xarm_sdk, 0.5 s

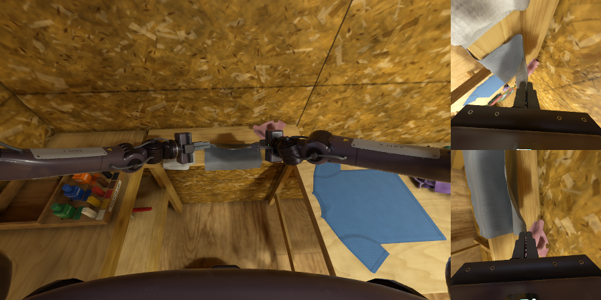R 599 -152 1091, 72 20 -66, 67 3 74, 2. L 585 77 1093, 47 -79 -39, 67 3 74, 2. Base. Head 0 52. Camera 132 0 1636, 62 0 -79, 0 -100 0
right.set_servo_cartesian([598.6, -152.3, 1090.8, 131.8, -6.3, 99.5])
right.set_gripper_position(13)
left.set_servo_cartesian([584.8, 76.6, 1093.1, 117.9, 33.3, 46.9])
left.set_gripper_position(14)
base.move(0.0, 0.0, 0.0)
head.move(0.0, 51.6)

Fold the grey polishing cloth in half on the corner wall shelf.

right.set_servo_cartesian([648.8, -150.5, 1120.8, 134.1, -6.4, 99.3])
right.set_gripper_position(0)
left.set_servo_cartesian([632.3, 79.1, 1122.8, 119.1, 35.6, 46.4])
left.set_gripper_position(2)
base.move(-0.2, -0.2, 0.0)
head.move(-0.1, 51.6)
